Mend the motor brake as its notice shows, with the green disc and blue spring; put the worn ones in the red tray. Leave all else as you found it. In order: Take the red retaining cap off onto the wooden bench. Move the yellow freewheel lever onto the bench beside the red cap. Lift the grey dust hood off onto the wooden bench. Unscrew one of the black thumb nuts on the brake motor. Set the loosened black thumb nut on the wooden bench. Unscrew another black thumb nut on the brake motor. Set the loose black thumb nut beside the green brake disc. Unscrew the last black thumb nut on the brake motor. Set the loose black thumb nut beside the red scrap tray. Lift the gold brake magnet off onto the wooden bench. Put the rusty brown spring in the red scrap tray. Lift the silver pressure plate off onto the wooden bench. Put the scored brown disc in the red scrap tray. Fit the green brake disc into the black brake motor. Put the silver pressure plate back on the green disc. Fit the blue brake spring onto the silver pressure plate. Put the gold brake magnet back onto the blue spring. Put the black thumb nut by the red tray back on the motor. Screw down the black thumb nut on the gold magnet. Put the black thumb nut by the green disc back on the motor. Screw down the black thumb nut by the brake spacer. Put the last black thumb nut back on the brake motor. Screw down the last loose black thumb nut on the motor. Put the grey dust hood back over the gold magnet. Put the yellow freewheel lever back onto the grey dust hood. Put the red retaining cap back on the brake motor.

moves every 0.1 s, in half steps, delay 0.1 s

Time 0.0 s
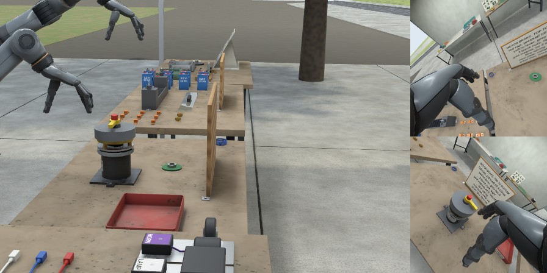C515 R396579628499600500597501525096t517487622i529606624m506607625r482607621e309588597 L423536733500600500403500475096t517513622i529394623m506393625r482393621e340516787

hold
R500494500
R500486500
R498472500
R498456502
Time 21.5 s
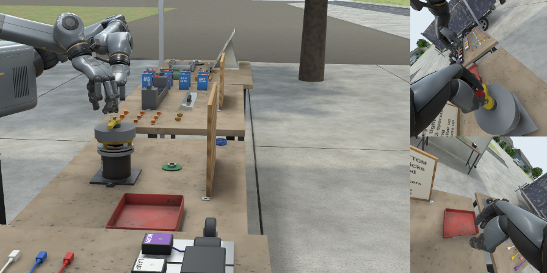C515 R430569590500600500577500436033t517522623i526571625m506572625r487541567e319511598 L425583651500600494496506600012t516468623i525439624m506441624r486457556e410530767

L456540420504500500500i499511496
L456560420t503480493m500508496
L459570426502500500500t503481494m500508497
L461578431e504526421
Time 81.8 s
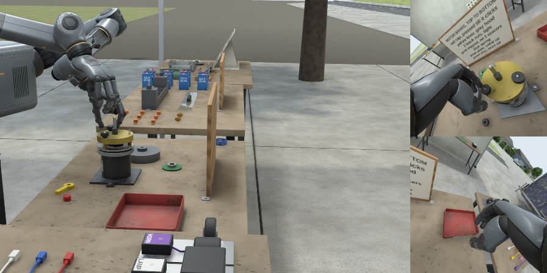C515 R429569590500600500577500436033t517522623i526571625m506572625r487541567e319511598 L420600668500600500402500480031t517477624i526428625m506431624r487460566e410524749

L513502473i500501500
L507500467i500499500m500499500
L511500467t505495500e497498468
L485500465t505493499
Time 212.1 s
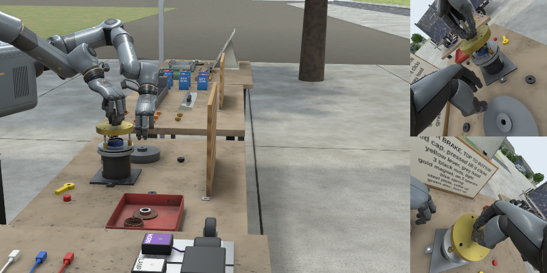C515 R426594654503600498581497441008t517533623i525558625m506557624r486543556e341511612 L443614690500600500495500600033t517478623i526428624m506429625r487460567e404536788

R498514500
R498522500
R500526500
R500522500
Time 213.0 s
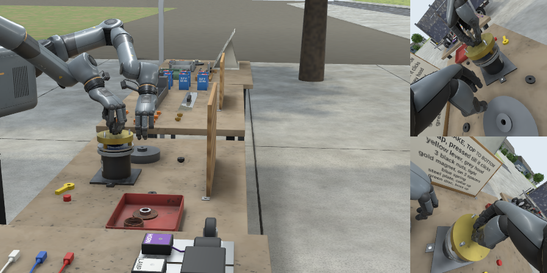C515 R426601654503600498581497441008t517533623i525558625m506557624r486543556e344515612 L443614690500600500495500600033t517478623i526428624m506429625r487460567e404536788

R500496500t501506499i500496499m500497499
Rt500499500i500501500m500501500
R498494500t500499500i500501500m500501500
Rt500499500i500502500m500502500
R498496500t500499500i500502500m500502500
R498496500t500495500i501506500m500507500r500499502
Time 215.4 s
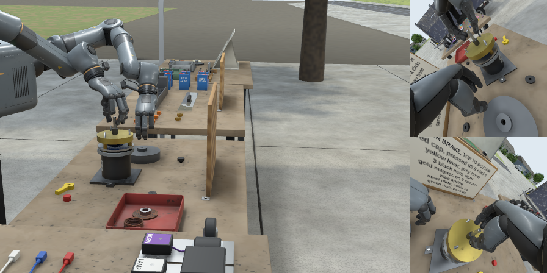C515 R426591654503600498581497441032t517522624i526571625m506571625r487541566e341511612 L443614690500600500495500600033t517478623i526428624m506429625r487460567e404536788

R529460463500484500500
R541500446500478500500
R550532437500474502500
R550554435500472502500e510538475
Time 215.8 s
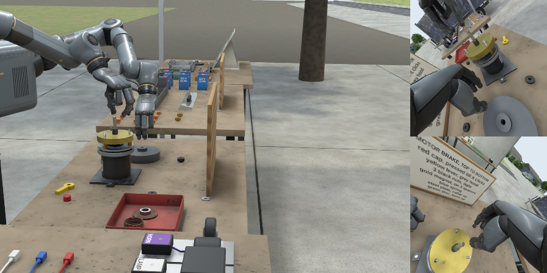C515 R433586645502600499588497453032t517522624i526571625m506571625r487541566e336511608 L443614690500600500495500600033t517478623i526428624m506429625r487460567e404536788

R548562437500474500500
R547564441500474500500
R547564441500474500500
R546564439500474500500
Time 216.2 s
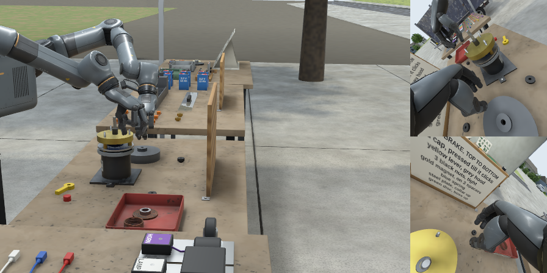C515 R444599632501600499596499472032t517522624i526571625m506571625r487541566e339520603 L443614690500600500495500600033t517478623i526428624m506429625r487460567e404536788

R544566439500474500500e526546498
R545566441500474500500e530548503
R545564445500476500500e533556505
R538560454500480500500e533558507
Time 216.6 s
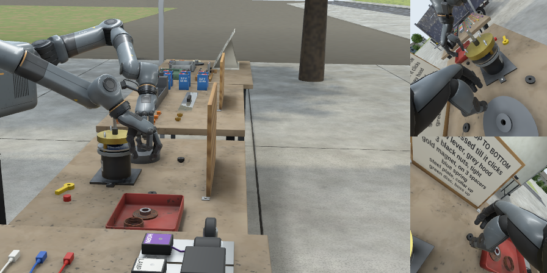C515 R454613618500600500600500491032t517522624i526571625m506571625r487541566e345531602 L443614690500600500495500600033t517478623i526428624m506429625r487460567e404536788

R527556465500486500500e525554506
R514544483500492498500e515536505
R504528496
R500512500
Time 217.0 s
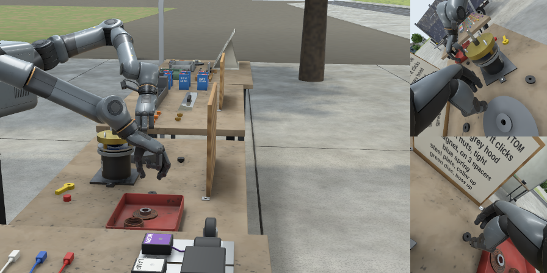C515 R459624612500600500600500501032t517522624i526571625m506571625r487541566e350542604 L443614690500600500495500600033t517478623i526428624m506429625r487460567e404536788

R500504500
hold
hold
R500508500500500502500
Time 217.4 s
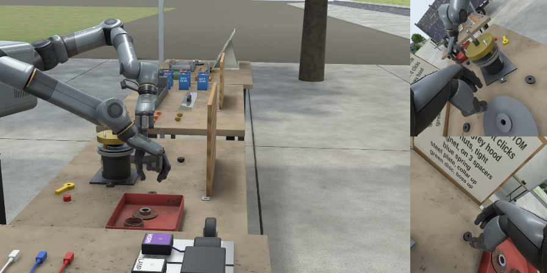C515 R459625612500600500600500501032t517522624i526571625m506571625r487541566e351543604 L443614690500600500495500600033t517478623i526428624m506429625r487460567e404536788

R500520500
R502536500
R500546498
R500544500
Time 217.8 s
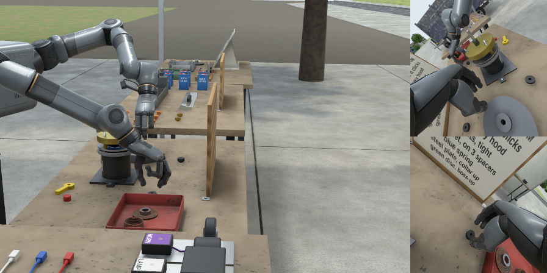C515 R459631612499600500600501501032t517522624i526571625m506571625r487541566e352545604 L443614690500600500495500600033t517478623i526428624m506429625r487460567e404536788

R500536500
R500524502
R500516500
hold
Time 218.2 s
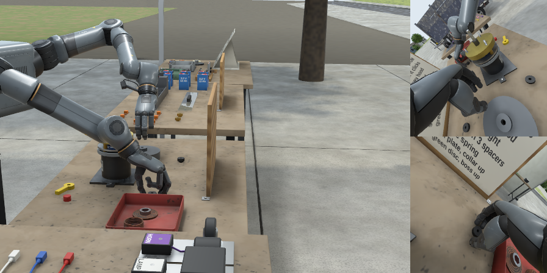C515 R459638612500600500600500501032t517522624i526571625m506571625r487541566e353550605 L443614690500600500495500600033t517478623i526428624m506429625r487460567e404536788

hold
hold
Rt500506500i499494500m500495500
hold
Ri499493500m500495500
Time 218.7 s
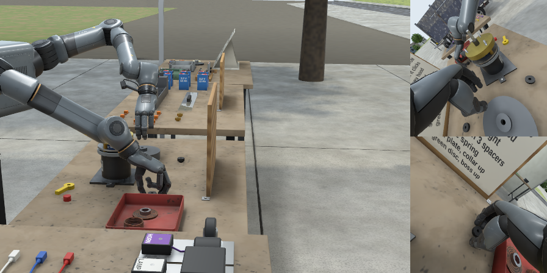C515 R459638612500600500600500501029t517523624i525569625m506569625r487541566e354551605 L443614690500600500495500600033t517478623i526428624m506429625r487460567e404536788

Rt500506500i499493500m500495500
Rt500506500i499493500m500495500
Rt500506500i499493500m500495500
Rt500502499i500498499m500495500
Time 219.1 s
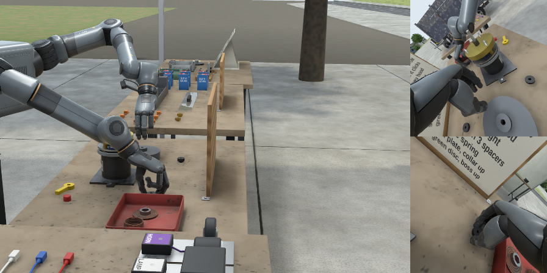C515 R459638612500600500600500501019t517526625i525562626m506563625r487541566e353551605 L443614690500600500495500600033t517478623i526428624m506429625r487460567e404536788

Rm500495500
Rt501510498i499493498m500498499
Rt501518496i499489498m500496498r500500498
Rt502525493i499487496m500493496r500500497
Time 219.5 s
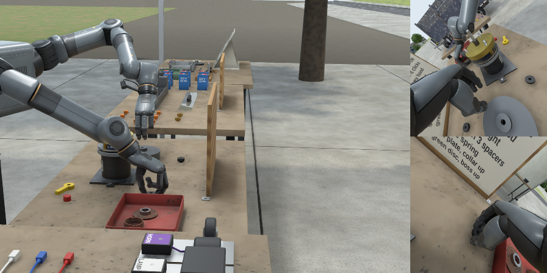C515 R459638612500600500600500501018t517526624i525560625m506560625r487541566e354551605 L443614690500600500495500600033t517478623i526428624m506429625r487460567e404536788

Rt502525492i499487495
Ri499487495m500491495r500500497
Rt504524493r500500497
Rm500491496
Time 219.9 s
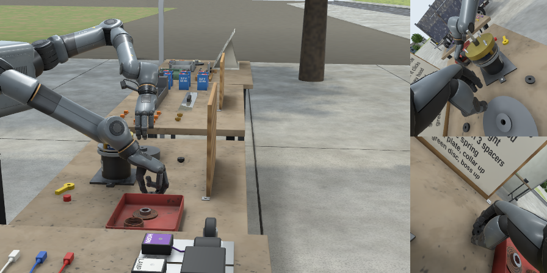C515 R459638612500600500600500501016t515528624i525560625m506560624r487541563e354551605 L443614690500600500495500600033t517478623i526428624m506429625r487460567e404536788

Rr500500497
hold
hold
R498498500r500501498
R498490500e498486500
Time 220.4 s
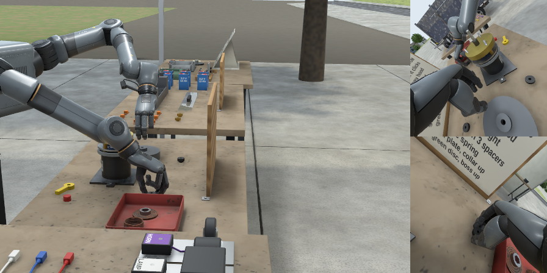C515 R459638612500600500600500501016t516528624i525560625m506560624r487541559e354551605 L443614690500600500495500600033t517478623i526428624m506429625r487460567e404536788

R500476500e498480500
R494460505500502500500t504523493r500501498e492466497
R479444516500504500500e481450488
R465432530500508500500
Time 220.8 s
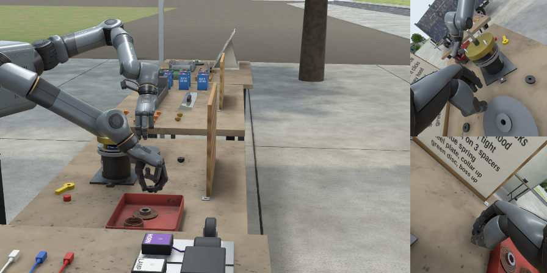C515 R458632613500600500600500500016t516528624i525560625m506560624r487542557e353546605 L443614690500600500495500600033t517478623i526428624m506429625r487460567e404536788

R452430541500512500500
R444430546500514500500
R442432548500514502500
R442432548502512502500
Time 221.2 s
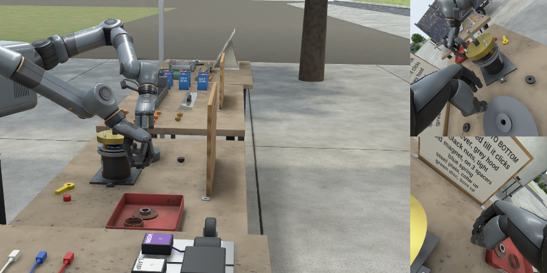C515 R447616622500600500600500490016t516528624i525560625m506560624r486543556e344533601 L443614690500600500495500600033t517478623i526428624m506429625r487460567e404536788

R442432548502514502500e457448494
R442432548500514502500
R442432548500514502500
R442432550500514502500
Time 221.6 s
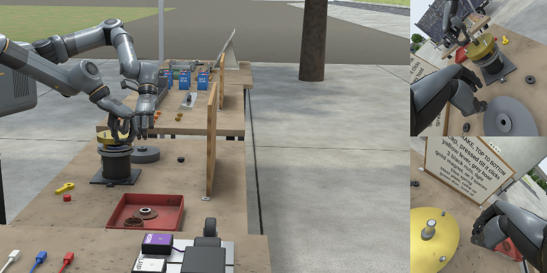C515 R434601632500600500598500480016t516528624i525560625m506560624r486543556e334522599 L443614690500600500495500600033t517478623i526428624m506429625r487460567e404536787

R442432548500514502500e465456507
R448442543500512502500e471462511
R459464534500510502500e481476508
R474490523500506502500e492488505
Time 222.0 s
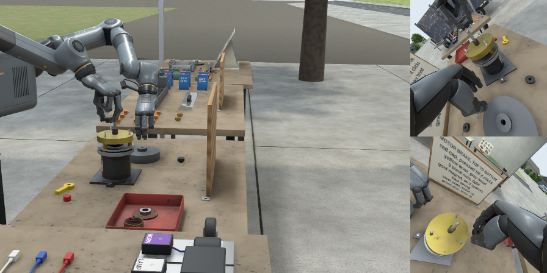C515 R423588642500600500595500470016t516528624i525560625m506560624r486543556e326513599 L443614690500600500495500600033t517478623i526428624m506429625r487460567e404536787

R489508509
R496514502
hold
hold
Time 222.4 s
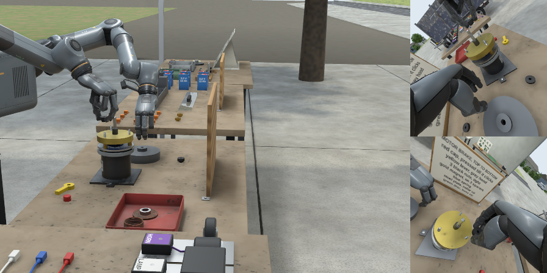C515 R420589644500600500595500468016t516528624i525560625m506560624r486543556e325512600 L443614690500600500495500600033t517478623i526428624m506429625r487460567e404535787

hold
R500508502
R500518502502500498500t505524492i499486495
R498530502
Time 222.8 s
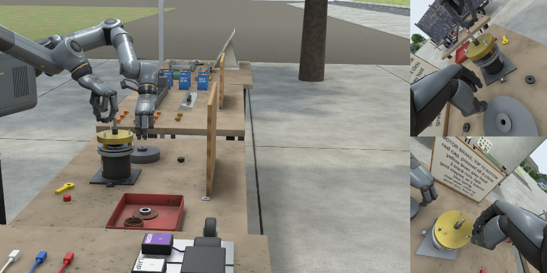C515 R420590644500600500595500469016t516528624i525560625m506560624r486543556e326512600 L443614690500600500495500600033t517478623i526428624m506429625r487460567e404535787

R498536500
R500530500
R500520500
R500514500t503523493
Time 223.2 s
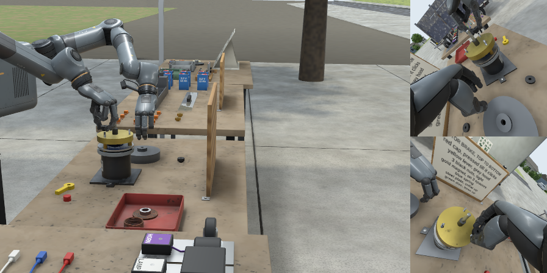C515 R420597644501600501595500469015t518528624i525560626m506560624r486543556e328515599 L443614690500600500495500600033t517478623i526428624m506429625r487460567e404535787

R500510500
hold
hold
R500500500
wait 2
R500506500
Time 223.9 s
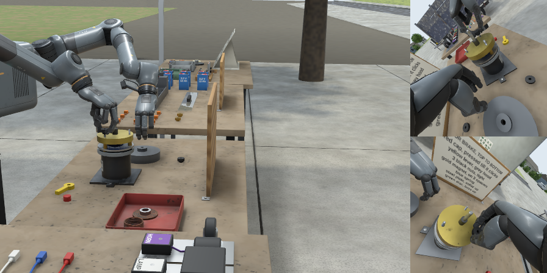C515 R420599644501600501595500469015t518528624i525560626m506560624r486543556e329517598 L443614690500600500495500600033t517478623i526428624m506429625r487460567e404535787

R500512500
R500514500t502523493
R500514500
Re502498504
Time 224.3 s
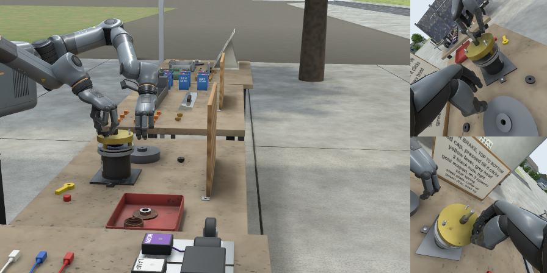C515 R420600644501600501595500469016t518528624i525560626m506560624r486543556e330518598 L443614690500600500495500600033t517478623i526428624m506429625r487460567e404535787

hold
hold
hold
R500504500t501512497i499493498m500496498
R500500500t500499500i500499500m500499500
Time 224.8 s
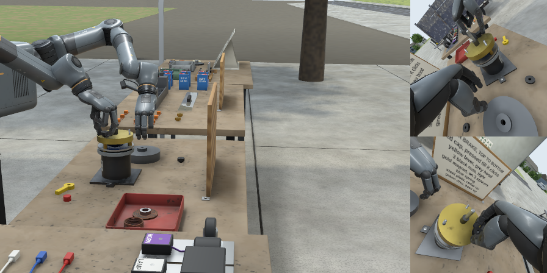C515 R420601644501600501595499468016t517528624i525560625m506560624r486543556e330517599 L443614690500600500495500600033t517478623i526428624m506429625r487460567e404536787

Ri500501500m500501500
Rt500499500i500502500m500502500
Rt500499500i500502500m500503500
R500500500t500498500i500503500m500503500
Rt500493499i501510499m500509500r500499504
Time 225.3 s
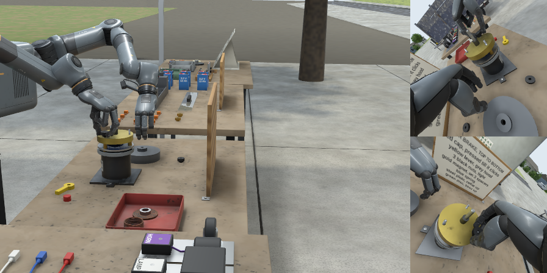C515 R420601645501600501595500469021t517525624i525563626m506563624r486543556e330517599 L443614690500600500495500600033t517478623i526428624m506429625r487460567e404536788

R500498500t500494499r500499505
Rt500497499r500499505
Rt500501500i500502500r500499506
Rt500503500r500499505
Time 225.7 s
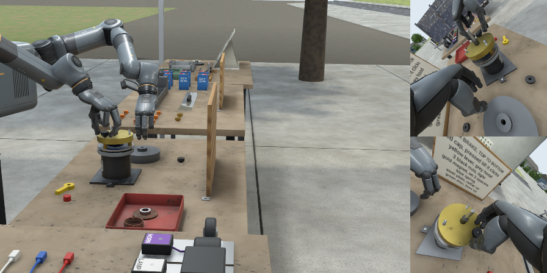C515 R420601645501600501595500469035t517520623i526572625m506571624r487541561e330517599 L443614690500600500495500600033t517478623i526428624m506429625r487460567e404536788

R498500498i500499500r500499504
R498500498498500502500r500500502
R506500495
R518500496r500500501
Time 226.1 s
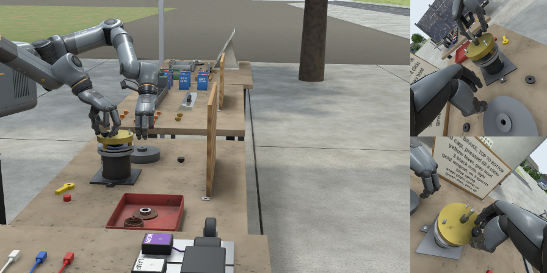C515 R420601644500600500595500469032t517522623i526571625m506571624r487540566e329517599 L443614690500600500495500600033t517478623i526428624m506429625r487460567e404536788

R525500506
R520500520
R487500533t501506500
R455502532t501507499e488488499
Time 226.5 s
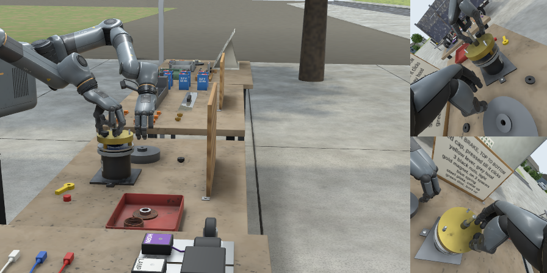C515 R423601647499600500595501468036t516519624i526571625m506571624r487540567e333517601 L443614690500600500495500600033t517478623i526428624m506429625r487460567e404536787

R456500502t501503500
R475498468t500501500
R479504452t500499500m500493499
R483502453500502500500m500491498
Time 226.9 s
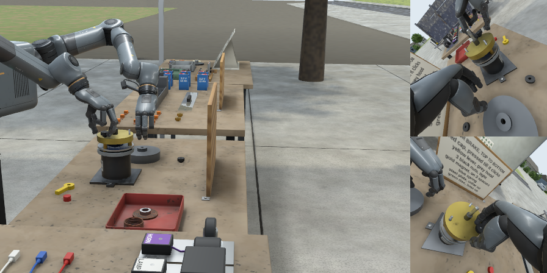C515 R417600647500600500595500469035t517524624i526571625m506578626r487540567e329516599 L443614690500600500495500600033t517478623i526428624m506429625r487460567e404535788

R515502464i499493499 L498498498
R549500485i499492499m500499500
R545500510i500497499m500501500e536496523
R519502528i500501500
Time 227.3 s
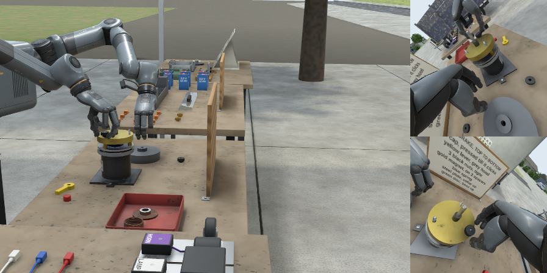C515 R421601640500600500595500468031t517522623i526570625m506570624r487540567e328518597 L443614689500600500495500600033t517478623i526428624m506429625r487460567e404535787

R511498533i500501500m500501500 L500500502
R513498535t505505500 L498498502
R488500537500500500500t506507500
R457502534t505508499 L504502504
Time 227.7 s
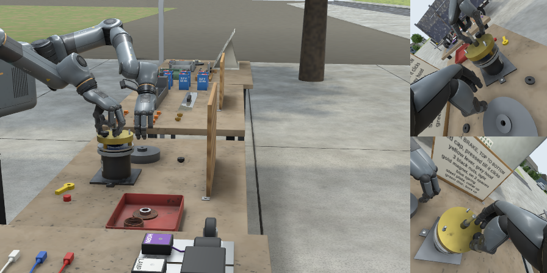C515 R423601646500600500595500468037t514517624i526571624m506571624r487540567e333517601 L443614689500600500495500600033t517478623i526428624m506429625r487460567e404536787

R458500502t501503500e475494488
R475498466t499500500e466498481 L496498496
R477502450m500494499e461504476
R481504454m500491498e464506477
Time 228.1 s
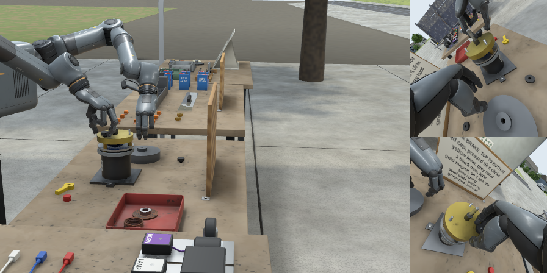C515 R417601646500600500595500469035t518524623i526574625m506577626r487540567e329516599 L443614690500600500495500600033t517478623i526428624m506429625r487460567e404536788

R515504464t499499500e498504496 L498498498
R549502483i499492499m500499500 L498498498500502500500
R543500508i500497500m500501501
R519500528 L504502504500500500500
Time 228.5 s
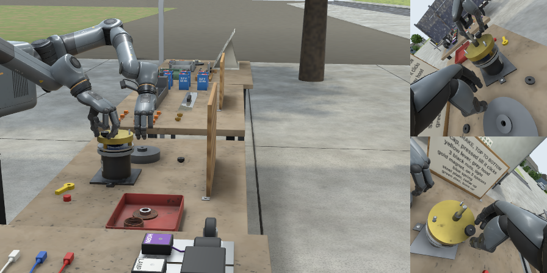C515 R421601640500600500595500468031t517523623i526570624m506570624r487540567e328517598 L443614689500600500496500600033t517478623i526428624m506429625r487460567e404536787

R511498533t502501500i500501500m500501500
R513498533t505504500
R488500537t506507500 L500500502
R457502536t504508500e488488501 L502502504
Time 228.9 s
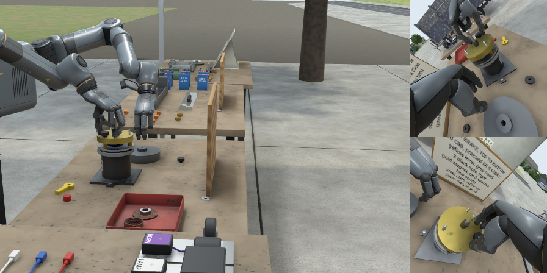C515 R423601646500600500595500468035t516519624i526571624m506571625r487540567e333517601 L443614689500600500496500600033t517478623i526428624m506429625r487460567e404536787

R458500504t501503500
R475498466t499500500 L496498496
R477502448
R481502452m500491498
